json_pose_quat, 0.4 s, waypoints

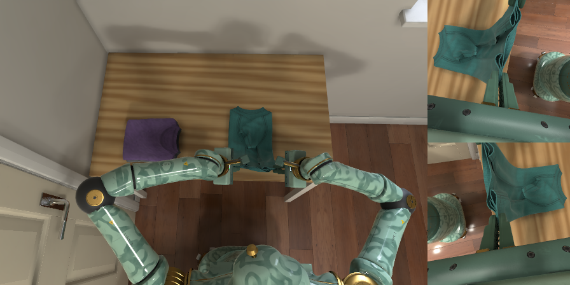R 452 -78 1007, 20 41 -89, 98 -2 21, 4. L 456 60 1013, 20 -43 -88, -97 2 -23, 4. Base. Camera 212 102 2015, 31 3 -95, 2 -100 -3
{"right": {"position": [0.452, -0.078, 1.007], "rotation": [0.074, -0.676, -0.698, -0.225], "gripper": 0.004}, "left": {"position": [0.456, 0.060, 1.013], "rotation": [0.076, 0.660, -0.711, 0.231], "gripper": 0.004}, "base": [0.000, 0.000, 0.000]}

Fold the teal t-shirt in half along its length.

{"right": {"position": [0.451, -0.078, 1.025], "rotation": [0.092, -0.681, -0.697, -0.208]}, "left": {"position": [0.455, 0.060, 1.032], "rotation": [0.094, 0.666, -0.708, 0.215], "gripper": 0.000}}
